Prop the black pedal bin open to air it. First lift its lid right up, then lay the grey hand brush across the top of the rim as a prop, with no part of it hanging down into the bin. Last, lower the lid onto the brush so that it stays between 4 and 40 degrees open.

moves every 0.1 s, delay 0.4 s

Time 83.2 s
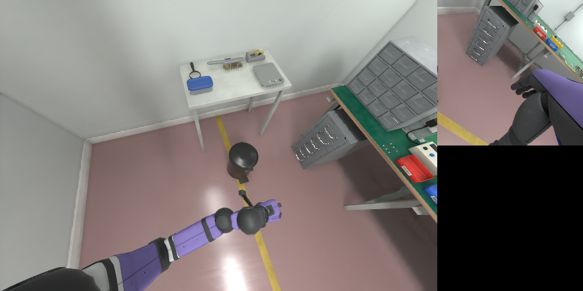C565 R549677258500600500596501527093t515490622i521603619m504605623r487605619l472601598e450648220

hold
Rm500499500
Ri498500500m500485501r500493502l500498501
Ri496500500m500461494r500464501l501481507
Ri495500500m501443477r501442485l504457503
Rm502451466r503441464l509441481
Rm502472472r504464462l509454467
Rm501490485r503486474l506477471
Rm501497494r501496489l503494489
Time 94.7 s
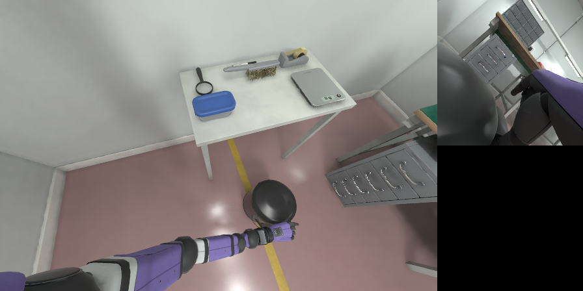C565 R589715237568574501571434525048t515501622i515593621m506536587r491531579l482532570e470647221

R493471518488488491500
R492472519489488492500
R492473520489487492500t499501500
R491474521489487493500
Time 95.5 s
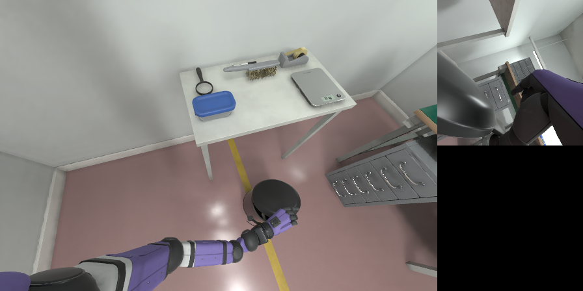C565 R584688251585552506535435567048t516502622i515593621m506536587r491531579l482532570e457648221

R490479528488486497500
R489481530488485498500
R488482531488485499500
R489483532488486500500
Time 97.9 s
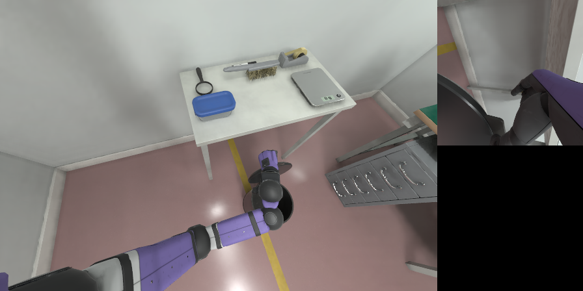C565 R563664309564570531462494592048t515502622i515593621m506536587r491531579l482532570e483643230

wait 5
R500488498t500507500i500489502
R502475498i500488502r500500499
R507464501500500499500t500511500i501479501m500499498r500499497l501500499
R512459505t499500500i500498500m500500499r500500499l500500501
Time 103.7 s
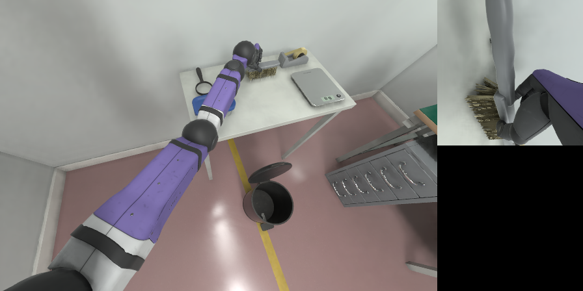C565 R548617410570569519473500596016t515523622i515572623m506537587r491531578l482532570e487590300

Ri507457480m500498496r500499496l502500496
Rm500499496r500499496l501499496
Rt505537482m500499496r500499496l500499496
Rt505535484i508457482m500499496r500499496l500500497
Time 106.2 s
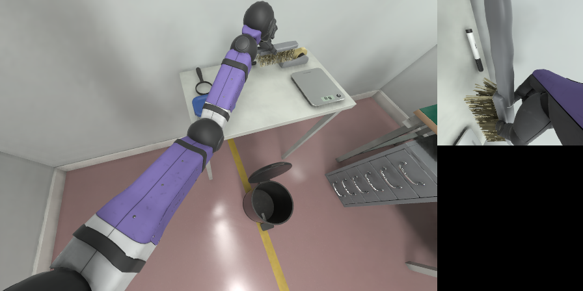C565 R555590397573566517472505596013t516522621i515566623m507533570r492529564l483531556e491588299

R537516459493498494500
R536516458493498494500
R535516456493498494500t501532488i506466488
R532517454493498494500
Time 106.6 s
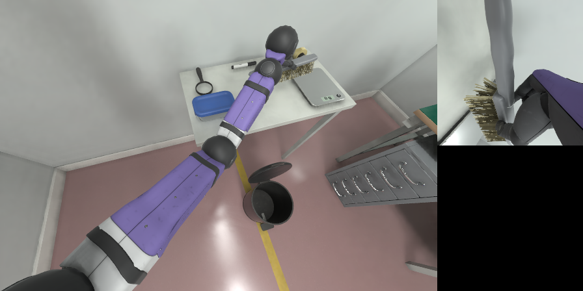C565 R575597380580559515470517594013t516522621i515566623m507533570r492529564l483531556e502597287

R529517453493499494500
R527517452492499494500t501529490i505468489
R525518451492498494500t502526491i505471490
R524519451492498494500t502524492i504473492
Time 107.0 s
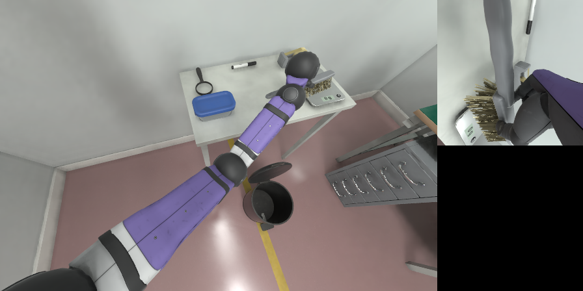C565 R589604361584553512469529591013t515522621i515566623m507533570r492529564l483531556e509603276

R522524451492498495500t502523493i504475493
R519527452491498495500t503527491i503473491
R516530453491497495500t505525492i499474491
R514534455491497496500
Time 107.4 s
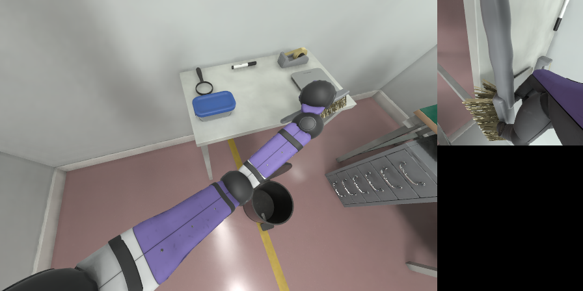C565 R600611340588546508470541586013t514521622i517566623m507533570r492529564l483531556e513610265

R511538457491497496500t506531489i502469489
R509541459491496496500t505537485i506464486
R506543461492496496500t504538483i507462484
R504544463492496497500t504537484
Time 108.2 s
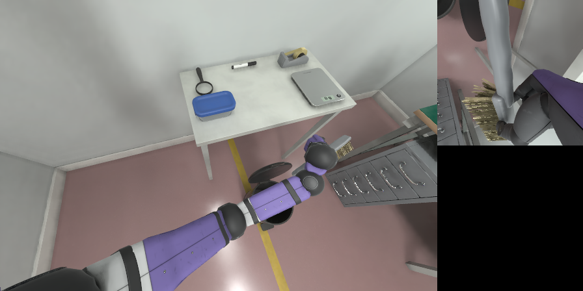C565 R610639306593537507469563571012t515522621i516566623m507533570r492529564l483531556e509624247

R493547466491497496500t502526491i505472491
R491547466491497496500t501524492i504474492
R489546464490497496500t501523493i504475493
R487545465489497496500
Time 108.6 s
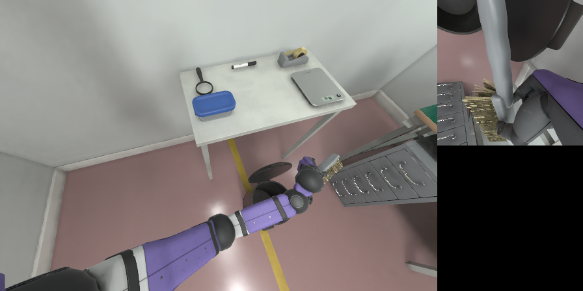C565 R609662290594533509468574560013t516522622i515566623m507533570r492529564l483531556e499634237

R486545467489497496500t502527491i505472491
R486546469489498496500
R488546476489498495500t502528490i505471490
R491547484490499494500t503532488i506467488
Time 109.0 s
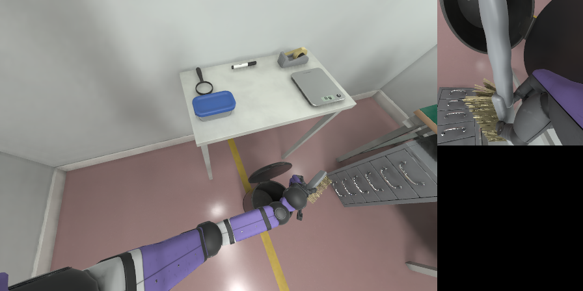C565 R604681275595529510470583547013t516521622i515566623m507533570r492529564l483531556e488640232

R495548492490500492500t504535486i506464486
R498547497490501491500t505538484i507461484
R499543500491501492500
R500536502493501493500t504537484
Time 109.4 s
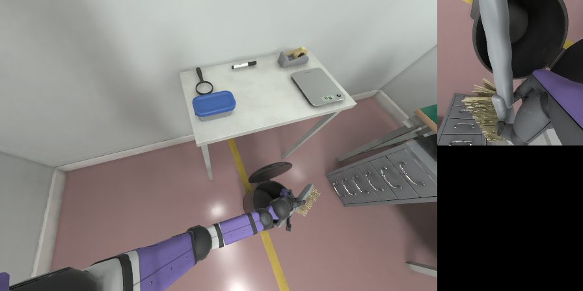C565 R599701265597524509475591533013t515522622i516566623m507533570r492529564l483531556e481643230

R500527502496500495500t503533486i507463485
R501520502498500498500t503531488i506465487
R501517501498500499500t503528490i506467489
R501514501t503528490i505468489
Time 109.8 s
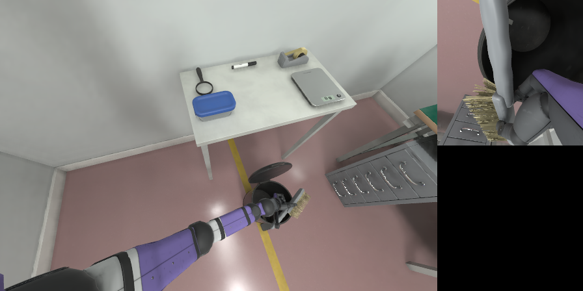C565 R599718263599513505486597521012t516522622i515567623m507533570r492529564l483531556e486641235

R500508501t503527491i505469490
R500503500500500500500t502525492i505471491
Rt502523493i504473492
Rt502523493i504474493
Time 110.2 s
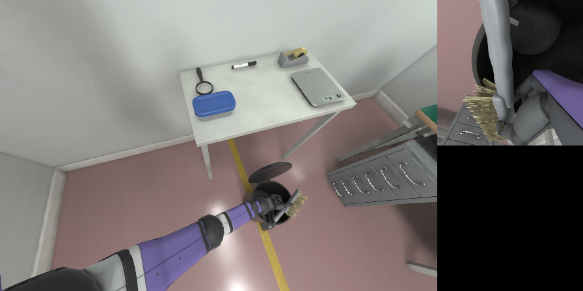C565 R599726264599510505489598518013t515522622i515567623m507533570r492529564l483531556e494636239

Rt502517495i503481495
Rt501506499i500494499r500500499
Rt500500499i500501500r500501500l500500499
Rt500498500i500502500r499500500l499500500
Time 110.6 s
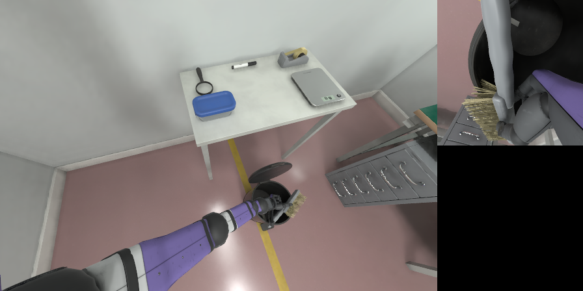C565 R599727264599510505489598518013t515521622i516566623m507533570r492529564l483531556e496635240

Rt500497500i500502500r500500499l500500501
Rt500495500i500502500r500499500l501500501
Rt500491500i500511500m500500506r500500505l500500506
Rt500495500i500511499m500501506r500499506l500500508
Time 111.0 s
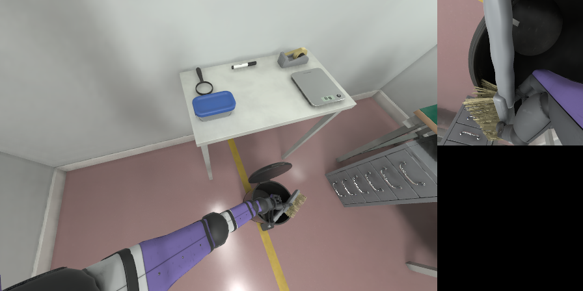C565 R599727264599510505489598518016t515520621i515570623m507533570r492529564l483531555e496635240

Ri500509499m500502510r499502508l499501510
Rt500501501i500502500m500501505r499502506l500501505
Rt500501500i500498500m500501503r500502505l500502504
Ri500497500m500501503r500501503l500501502
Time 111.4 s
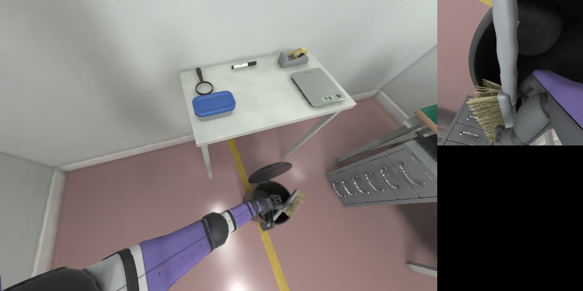C565 R599727264599510505489598518029t515513622i515581623m507533575r492529569l483531561e496635240

Rm500502504r500501503l500500505
Ri500499500
Rm499501503
hold
Rm500500502
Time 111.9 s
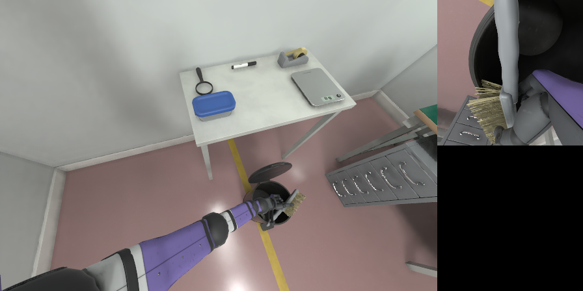C565 R599727264599510505489598518029t515514622i515582623m507534581r492531576l482533567e496635240

Rm500500502
hold
R498500501
R490500506501500501500
R481499511503500502500
R476494513504500504500
R479487512506500506500
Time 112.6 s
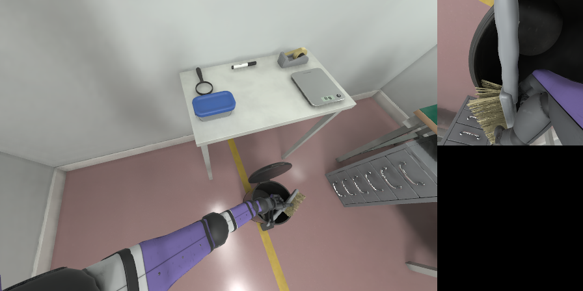C565 R599727264599510505489598518029t515514622i515581623m506536586r491531578l482532570e495635240

R488472508509500508500
R496460505512500510500
R502452505515500509500
R506449509517501506500
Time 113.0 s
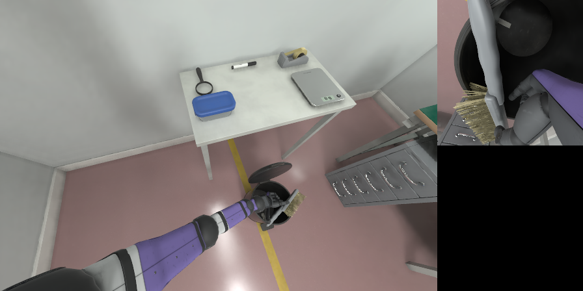C565 R591725268599515506484596522029t515514622i515581623m506536587r491532578l482532570e482642236

R509449512519502503500
R510450513520503502500
R509451512520503501500
R508451512520503501500
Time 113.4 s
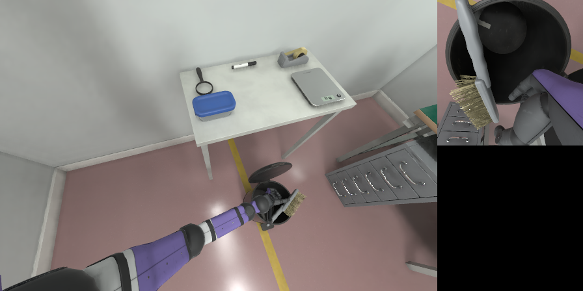C565 R589709271596526509473588539029t515514622i515581623m506536587r491532579l482532571e475645229

R504451511520503502500
R500450510520502503500
R494450510520501504500
R489451510520500506500
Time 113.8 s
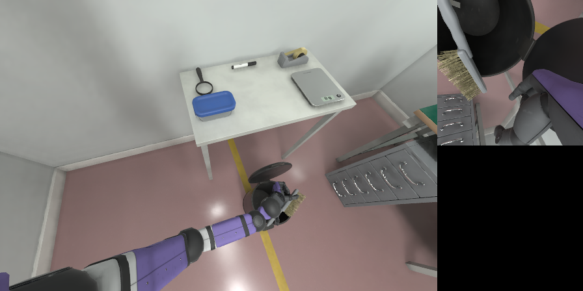C565 R592688276596526512473573563029t515514622i515581623m506536587r491532579l482532571e476645227

R482456511519499508500
R476461513518498509500
R469471519517497511500
R465480525516497512500
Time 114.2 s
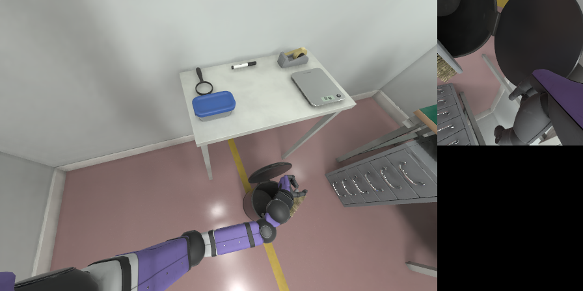C565 R591668281595527516472551582029t515514622i515581623m506536587r491532579l482532571e478644225

R464489532515496512500
R464494536514496511500
R471498530511497509500
R478499521508497507500
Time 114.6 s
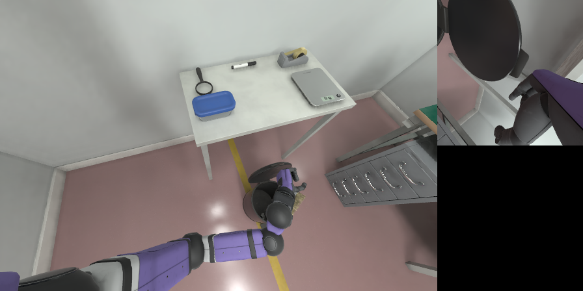C565 R580653288590535525465524590029t515514622i515581623m506536587r491532579l482532571e477645225

R489499510
R497500503
hold
hold
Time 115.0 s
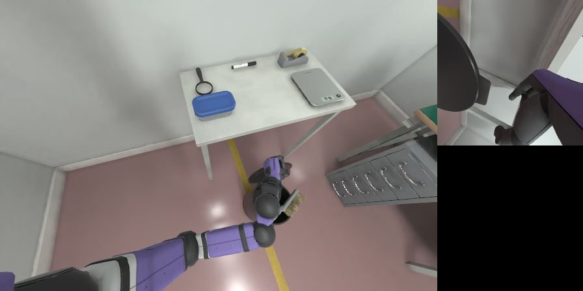C565 R568651300584541535460505591029t515514622i515581623m506536587r491532579l482532571e473646226

R501512500t500502500i500496500
R501525500t500503500i500495500
R501536498502502500500t500503500
R502537494504503500500t500503500
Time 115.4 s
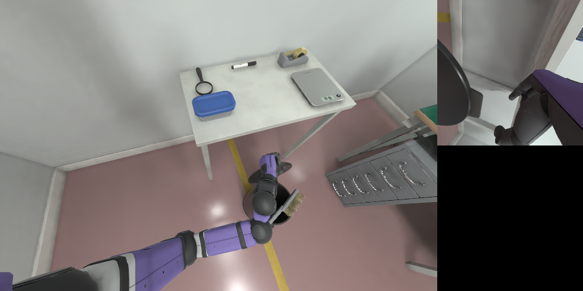C565 R565651303582543538458500591029t515514622i515581623m506536587r491532579l482532571e472646226

R504526485509506499500
R508510474514509498500
R509504465515511498500t501503500i501493500m500500499r500500498l500500499
R511505462515511498500t500500501i499500500m500501500r500500499l500501500
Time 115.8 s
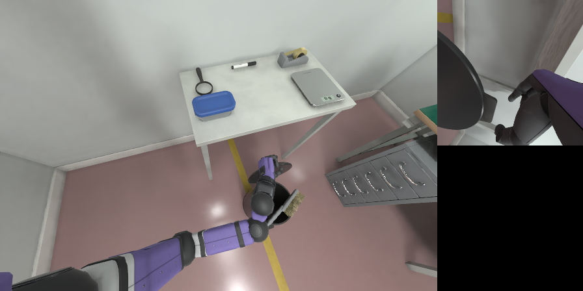C565 R565662302583542537460498592025t515517622i515577623m506536587r491532579l482532571e468647225

R512507462516512499500t500503500i500495500m500500499l501500500
R512510462516512500500t500499500i500503500m500500501
R511512464515512501500t500499500i500502500l500500501
R510514465515512502500t500499500
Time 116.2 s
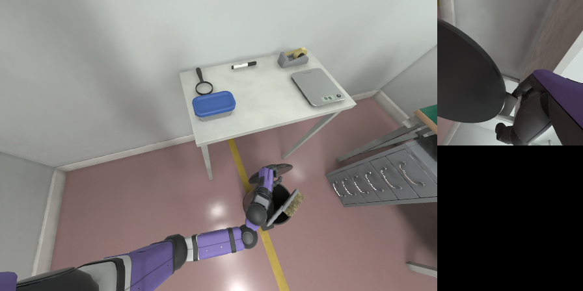C565 R568666293587535534469484594022t515519622i515575623m506536586r491532578l482532570e462648222

R511515467515512503500
R511517468514512504500
R510519469514512504500
R510521470514512505500i500499500
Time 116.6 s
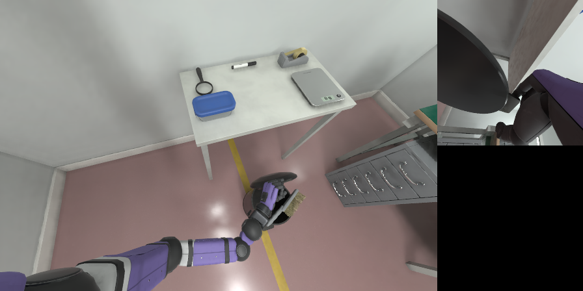C565 R573671275593528525487461591022t515519622i515576623m506536587r491532578l482532570e457648221

R510523473514511506500m500501500
R510524475514511507500
R510526476514511508500
R510527478514511508500m500501502
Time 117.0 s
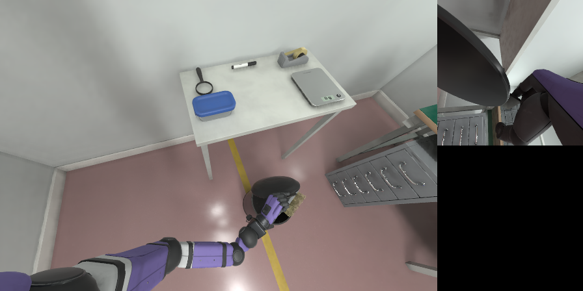C565 R577678261595528515505442581022t515519622i515577623m506536587r491532578l481532570e457648221

R509527481513511508500m500501503
R509527483513510509500
R507525486511508509500
R505522487510507508500m500500499
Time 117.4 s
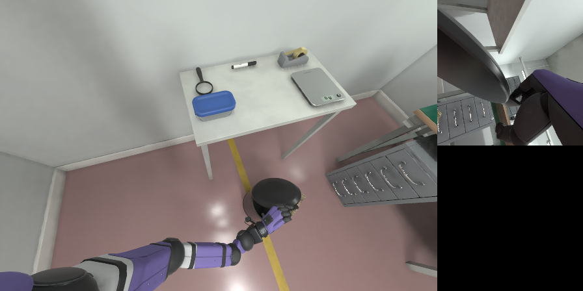C565 R581688250593536507523428565022t515519622i515576623m506536585r491532578l481532570e461648220

R503517491508506506500m500500499
R502513494506504505500
R502510496504503504500
R502509496503503503500t500501500
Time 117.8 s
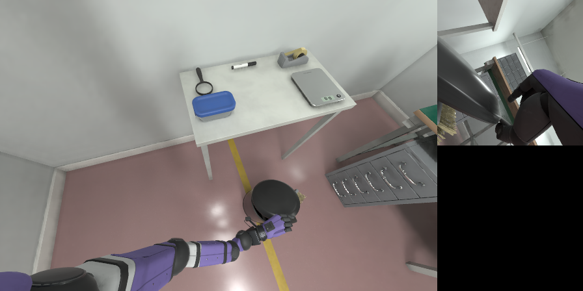C565 R584699242589546502539421548023t515519622i515576623m506537588r491532578l481532570e465647220

R501509497503502503500
R501508497503502503500
R502508496504502503500
R502508497504502503500
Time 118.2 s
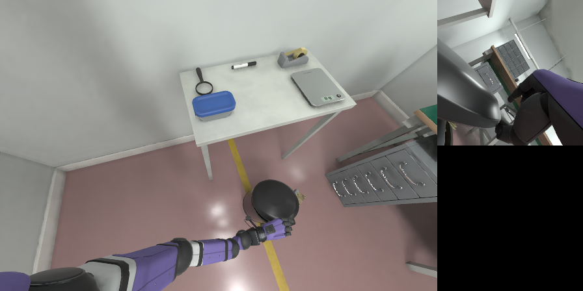C565 R584705240586551501547420538023t515518622i515576623m506537587r491532578l481532570e467647220

R502508496503502503500
R501507497502502503500
hold
hold
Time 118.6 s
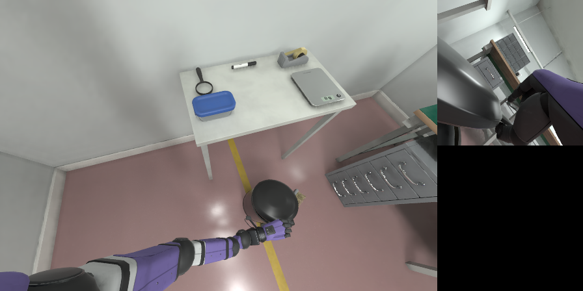C565 R585709238584555502551421533022t515519622i515576623m506537587r491532578l481532570e469647221

hold
R496499489501500500500t500497500i500503500
R492496479t500488500i500512499
R489490472t500486500i500513499
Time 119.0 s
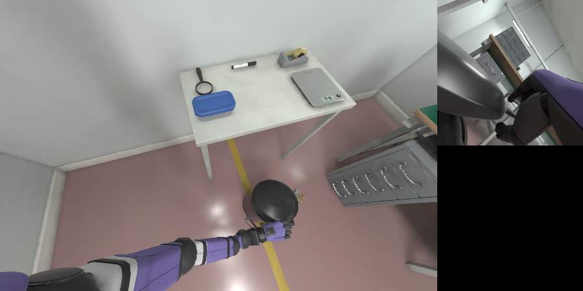C565 R585711237582557501554421530022t515519622i515576623m506537587r491532578l481532570e470646221

R489483473
R491473478
R494466483
R495469488i500501500
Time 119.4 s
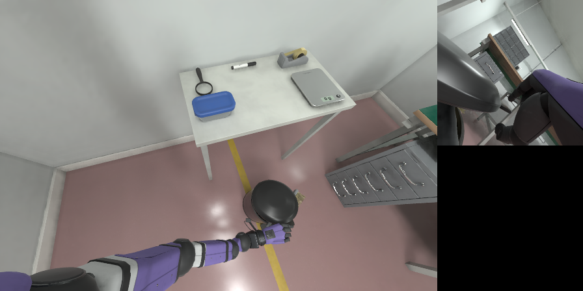C565 R583710232582557502554421529033t515512622i515583623m506537587r491532578l481532570e466647219

R497476491
R499487495
R500495498
hold
